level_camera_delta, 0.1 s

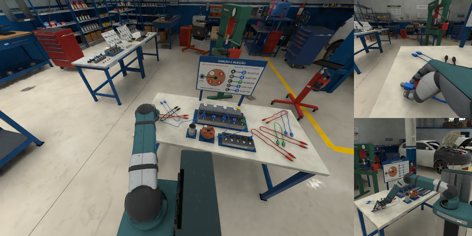R -231 813 851, -54 76 36, 56 0 83, 11, tips 15 28 125, 16 65 125, 6 43 74. Base. Head -85 45. Camera 1628, 0 71 71, 100 0 0

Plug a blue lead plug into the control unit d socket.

R501500499500500500501t500500500i500500499m500500500 B500500500 E499500
